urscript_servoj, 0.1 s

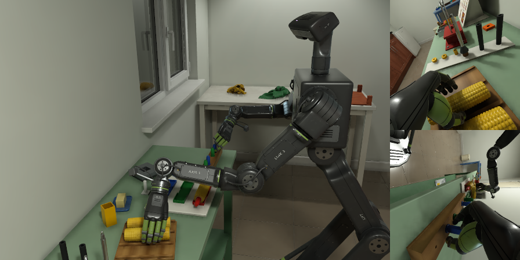R joints 3 52 -8 95 100 -62 -123, 453 -307 55, 65 17 -74, -25 97 1, 17, tips 15 24 125, 15 69 126, 6 44 74, -10 40 66, -22 39 59. L joints 41 10 -3 59 -29 -92 99, 591 403 38, 23 5 -97, 20 -98 0, 53, tips 15 -14 124, 21 -81 126, 4 -82 125, -13 -82 122, -27 -84 109. Torso joints 462. Base. Camera 231 1324 743, 19 -92 -34, -98 -19 -3
servoj([0.0531, 0.8992, -0.1324, 1.6522, 1.7422, -1.0839, -2.1532]) # right
rq_move(210) # right
set_thumb([0.015, 0.024, 0.125]) # right
set_index([0.015, 0.069, 0.126]) # right
set_middle([0.006, 0.044, 0.074]) # right
set_ring([-0.010, 0.040, 0.066]) # right
set_little([-0.022, 0.039, 0.059]) # right
servoj([0.7096, 0.1712, -0.0461, 1.0283, -0.5098, -1.6054, 1.7287]) # left
rq_move(114) # left
set_thumb([0.015, -0.014, 0.124]) # left
set_index([0.021, -0.081, 0.126]) # left
set_middle([0.004, -0.082, 0.125]) # left
set_ring([-0.013, -0.082, 0.122]) # left
set_little([-0.027, -0.084, 0.109]) # left
set_torso([0.462])
set_base([0.000, 0.000, 0.0000])

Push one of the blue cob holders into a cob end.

rq_move(233) # right
set_thumb([0.015, 0.030, 0.125]) # right
set_index([0.015, 0.063, 0.126]) # right
set_middle([0.006, 0.043, 0.074]) # right
set_little([-0.021, 0.039, 0.059]) # right
rq_move(141) # left
set_thumb([0.015, -0.019, 0.125]) # left
set_index([0.021, -0.076, 0.126]) # left
set_middle([0.004, -0.077, 0.125]) # left
set_ring([-0.013, -0.077, 0.122]) # left
set_little([-0.027, -0.078, 0.109]) # left
set_base([0.000, 0.000, -0.0002])
